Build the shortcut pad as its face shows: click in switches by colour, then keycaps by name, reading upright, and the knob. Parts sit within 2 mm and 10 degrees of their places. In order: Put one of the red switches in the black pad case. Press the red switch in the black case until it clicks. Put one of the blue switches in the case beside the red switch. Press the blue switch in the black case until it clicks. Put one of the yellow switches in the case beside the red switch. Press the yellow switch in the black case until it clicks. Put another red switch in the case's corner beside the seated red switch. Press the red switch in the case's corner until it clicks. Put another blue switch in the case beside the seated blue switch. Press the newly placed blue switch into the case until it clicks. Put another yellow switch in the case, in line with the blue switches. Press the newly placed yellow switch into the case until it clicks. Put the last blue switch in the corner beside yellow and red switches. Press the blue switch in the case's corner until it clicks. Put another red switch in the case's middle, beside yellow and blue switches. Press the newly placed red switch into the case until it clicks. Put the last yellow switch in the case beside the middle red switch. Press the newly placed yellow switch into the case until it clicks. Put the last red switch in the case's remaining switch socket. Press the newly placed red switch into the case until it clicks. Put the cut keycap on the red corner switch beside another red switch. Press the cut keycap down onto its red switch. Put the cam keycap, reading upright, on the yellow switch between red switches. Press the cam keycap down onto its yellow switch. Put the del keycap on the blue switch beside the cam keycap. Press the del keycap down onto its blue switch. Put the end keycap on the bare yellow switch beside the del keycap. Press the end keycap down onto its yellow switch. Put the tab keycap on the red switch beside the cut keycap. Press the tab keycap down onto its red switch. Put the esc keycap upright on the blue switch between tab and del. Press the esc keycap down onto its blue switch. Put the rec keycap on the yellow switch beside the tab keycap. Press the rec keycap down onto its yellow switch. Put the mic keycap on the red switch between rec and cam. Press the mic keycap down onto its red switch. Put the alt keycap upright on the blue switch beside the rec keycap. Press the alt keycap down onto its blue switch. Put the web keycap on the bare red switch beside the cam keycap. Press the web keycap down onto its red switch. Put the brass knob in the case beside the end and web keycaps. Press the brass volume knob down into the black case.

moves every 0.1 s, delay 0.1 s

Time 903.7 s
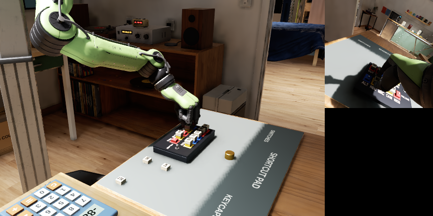C522 R522597459511599508584495446005t515533625i516561625m507544569r490540561e436524433

Rm500500497r500501498
Rt501506498i501494498m500500498
Rt500502500i500498500m500500501r500500501
Rt500499500i500501500
Rt500498500i500502500
Rt500497500i500503500
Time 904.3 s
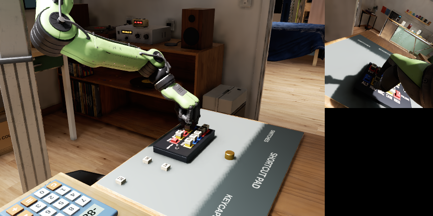C522 R522597459511599508584495446007t515531625i515562626m507543568r490541560e436524433

Rt500496500i500504500
Rt500496500m500500502r500500503
Rr500500504
Rm500501503r500500505
Rm500500502
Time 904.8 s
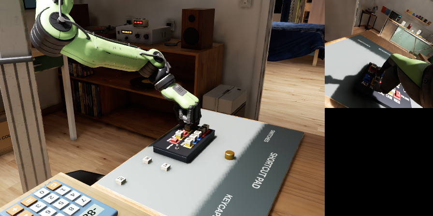C522 R522597459511599508584495446014t514526625i515567626m507544570r490540563e436524433

R500499500m499500502
R500496501m499500502r500500501
R499492501m500500502
R495491503m500500502
R492492506
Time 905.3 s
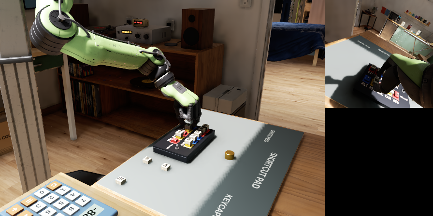C522 R522594459511599508584495446014t514526625i516567626m506544573r490540566e436523432

R492495507
R493499505501500501500
R495501503
hold
hold
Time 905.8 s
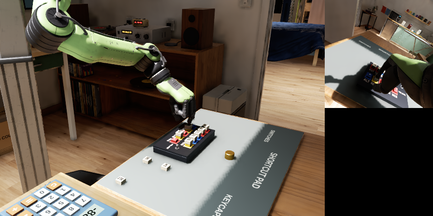C522 R518593462510599509584496446014t514526625i516567626m506544574r490540566e435521430

hold
R499501502
R498502503500500501500
R498506501
R499509498501500501500
R499511496
